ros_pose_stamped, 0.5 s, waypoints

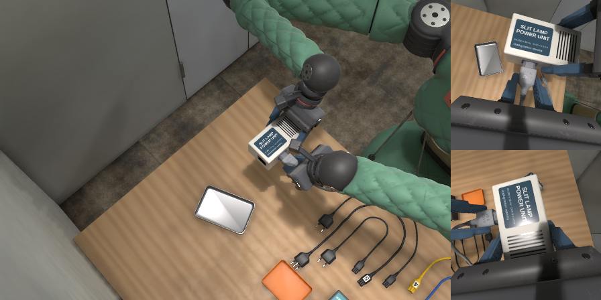R 619 -228 231, 51 5 -86, 10 -100 0, 75. L 652 -148 238, 6 -55 -83, -99 -10 0, 29. Camera 1048 175 1506, -21 -33 -92, -80 60 -3
right_pose: {position: {x: 0.6195, y: -0.2282, z: 0.2313}, orientation: {x: -0.964, y: -0.046, z: -0.263, w: 0.012}}
right_gripper: {position: 0.0750}
left_pose: {position: {x: 0.6516, y: -0.1485, z: 0.2376}, orientation: {x: 0.711, y: -0.641, z: 0.216, w: 0.193}}
left_gripper: {position: 0.0288}

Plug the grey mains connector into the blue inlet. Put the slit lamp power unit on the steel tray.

right_pose: {position: {x: 0.6182, y: -0.2248, z: 0.2335}, orientation: {x: -0.962, y: -0.051, z: -0.269, w: 0.016}}
right_gripper: {position: 0.0647}
left_pose: {position: {x: 0.6516, y: -0.1541, z: 0.2381}, orientation: {x: 0.710, y: -0.640, z: 0.219, w: 0.195}}
left_gripper: {position: 0.0002}
